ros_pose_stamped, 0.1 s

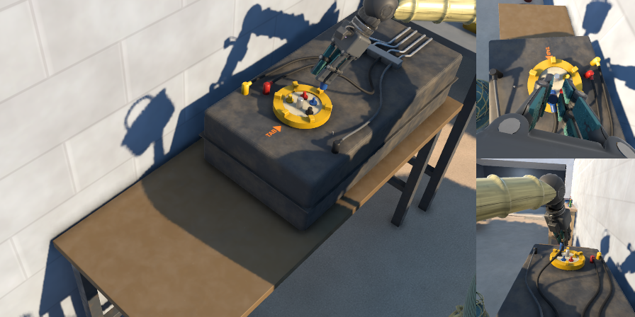R 681 -414 342, 42 39 -82, 67 -75 -1, 19. Base. Camera 503 867 1349, 20 -65 -73, -94 -35 5
pose: {position: {x: 0.6808, y: -0.4139, z: 0.3418}, orientation: {x: -0.891, y: -0.340, z: -0.279, w: 0.110}}
gripper: {position: 0.0191}
base: {forward: 0.0000, left: 0.0000, turn_left: 0.000}

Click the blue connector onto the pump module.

pose: {position: {x: 0.6832, y: -0.4175, z: 0.3311}, orientation: {x: -0.892, y: -0.339, z: -0.280, w: 0.108}}
gripper: {position: 0.0000}
base: {forward: -0.0001, left: 0.0000, turn_left: 0.000}
